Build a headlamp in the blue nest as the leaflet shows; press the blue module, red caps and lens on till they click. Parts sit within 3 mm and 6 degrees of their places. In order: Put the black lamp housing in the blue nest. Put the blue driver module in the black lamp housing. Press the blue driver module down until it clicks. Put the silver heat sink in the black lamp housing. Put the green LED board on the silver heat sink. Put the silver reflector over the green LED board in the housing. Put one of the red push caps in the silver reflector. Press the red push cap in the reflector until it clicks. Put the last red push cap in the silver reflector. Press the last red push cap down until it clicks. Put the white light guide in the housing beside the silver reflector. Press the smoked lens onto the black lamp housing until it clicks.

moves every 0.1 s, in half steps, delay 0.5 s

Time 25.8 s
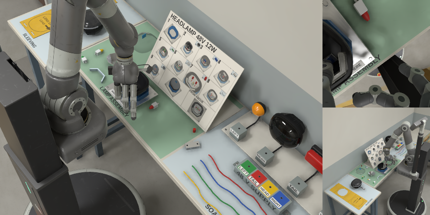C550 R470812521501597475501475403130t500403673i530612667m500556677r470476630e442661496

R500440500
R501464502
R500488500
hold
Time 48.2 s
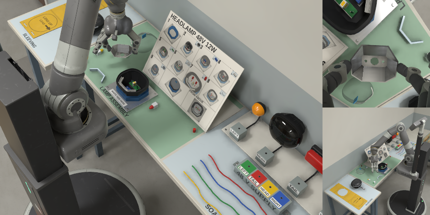C550 R463796577501600501404501527087t500440676i530601673m500550678r470603673e447663500

R520526461498526499500
R513520480498514499500
R504510493
R502502499500500500500
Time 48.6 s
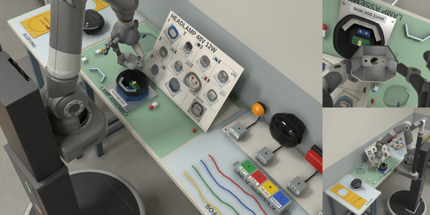C550 R472794557500600501427499568087t500440676i530597675m500550678r470596676e440660490

hold
hold
R498512501
R499522502502500501500
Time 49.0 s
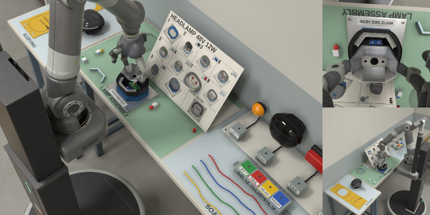C550 R476799550500600500439500580087t500440676i530595676m500550678r470595676e441660490

R499506502503500503500
R498482501
R498480499
R500500500
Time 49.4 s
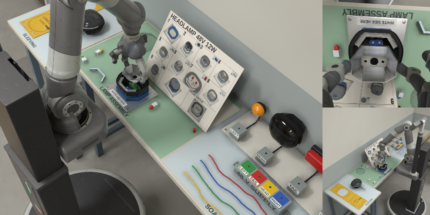C550 R476800550500600500439500579087t500440676i530595676m500550678r470595676e442660490

R502538501
R502564499
R500548500
R498516501
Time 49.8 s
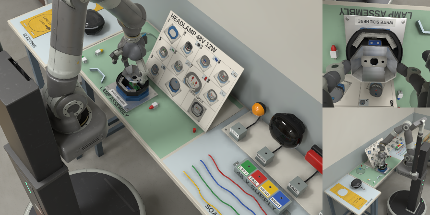C550 R475800550499600501439498579087t500440676i530595676m500550678r470595676e441660489

Rm500486499
hold
hold
R499494498
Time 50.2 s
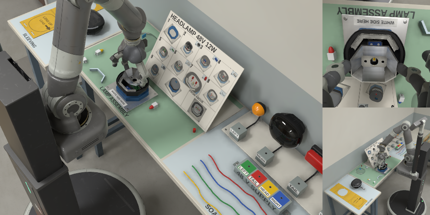C550 R476808550498600501439498580086t500439676i530595676m500549678r470595676e448662495

R499486498
R500488500
hold
hold
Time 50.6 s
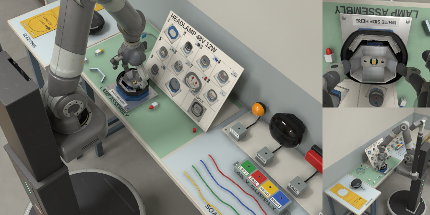C550 R476809550499600500439499580086t500439676i530595676m500549678r470595676e448662495

hold
hold
hold
R500502500
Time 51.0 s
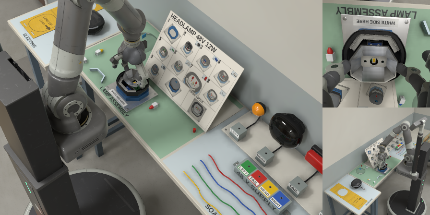C550 R475807550499600501439498579086t500439676i530595676m500549678r470595676e447662493

R500510500
R500516500
R500512500
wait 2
R500496500
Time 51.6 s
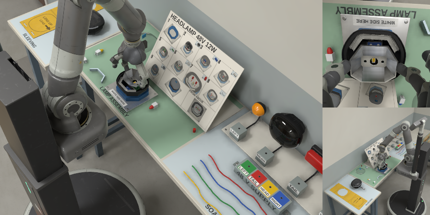C550 R476807550499600501439498580086t500439676i530595676m500549678r470595676e448662494

R500488500
R500488500
hold
hold
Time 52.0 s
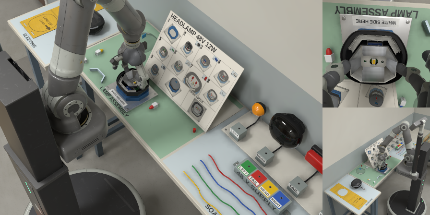C550 R476808550499600501439499579086t500439676i530595676m500549678r470595676e448662495

hold
hold
hold
hold
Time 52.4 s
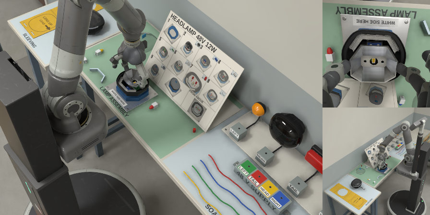C550 R475807550499600501439498579086t500439676i530595676m500549678r470595676e447662493

R500502500
R500510500
R500516500
R500512500
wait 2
R500506500t500505500m500493499
